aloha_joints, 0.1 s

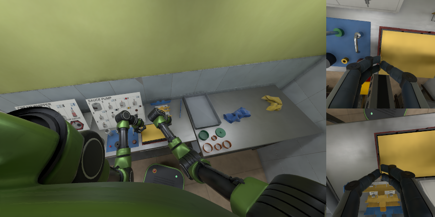R joints -47 18 75 -39 -107 -73, 457 79 106, 3 0 -100, -39 92 -1, 0, tips 0 -6 144, 12 6 146, -12 6 146. L joints 23 -12 110 41 -99 98, 377 266 103, -6 -4 -100, 39 -92 1, 0, tips 0 6 144, 12 -6 146, -12 -6 146. Torso joints 788. Base. Camera 101 18 940, 53 12 -84, 22 -98 0
[0.395, -0.203, 1.915, 0.719, -1.728, 1.716, 0.00, 0.000, 0.006, 0.144, 0.012, -0.006, 0.146, -0.012, -0.006, 0.146, -0.817, 0.319, 1.314, -0.683, -1.861, -1.274, 0.00, 0.000, -0.006, 0.144, 0.012, 0.006, 0.146, -0.012, 0.006, 0.146, 0.788, 0.000, 0.000, 0.000]

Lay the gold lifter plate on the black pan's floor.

[0.389, -0.233, 1.932, 0.713, -1.681, 1.683, 0.00, 0.000, -0.015, 0.132, 0.012, 0.015, 0.135, -0.012, 0.015, 0.135, -0.824, 0.289, 1.341, -0.692, -1.833, -1.242, 0.00, 0.000, 0.018, 0.130, 0.012, -0.012, 0.136, -0.012, -0.012, 0.136, 0.788, 0.000, 0.000, 0.000]
